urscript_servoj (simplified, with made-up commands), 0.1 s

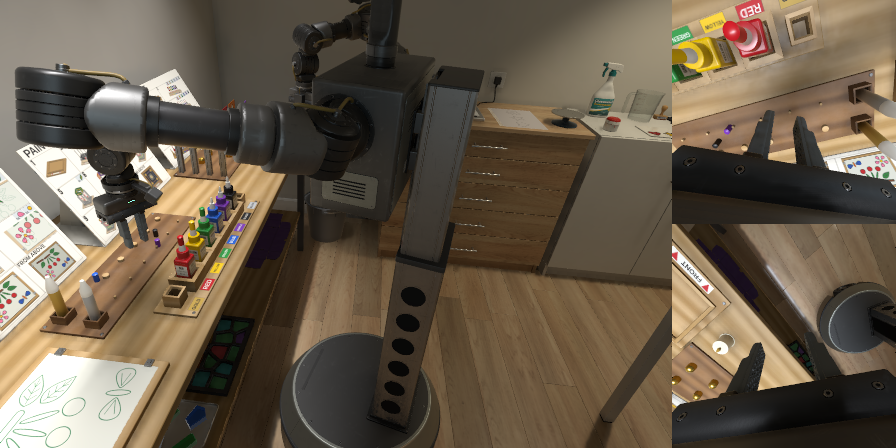R joints 128 63 -132 120 -76 10 -117, 416 -443 174, 0 0 -100, -98 18 0, 50. L joints 109 43 -120 110 -70 7 -40, 491 322 126, 0 0 -100, 27 96 -1, 25. Torso joints 729. Base. Camera -164 882 668, 26 -80 -54, -94 -34 5
right: servoj([2.2407, 1.0970, -2.3092, 2.0978, -1.3197, 0.1822, -2.0454])
right: rq_move(138)
left: servoj([1.8981, 0.7525, -2.0872, 1.9264, -1.2185, 0.1290, -0.7054])
left: rq_move(197)
set_torso([0.729])
set_base([0.000, 0.000, 0.0000])

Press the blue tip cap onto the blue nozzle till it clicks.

right: servoj([2.2403, 1.0952, -2.3088, 2.0965, -1.3199, 0.1839, -2.0450])
left: servoj([1.8334, 0.7149, -2.0911, 1.7189, -1.2017, 0.1435, -0.3821])
set_base([0.000, 0.000, 0.0002])
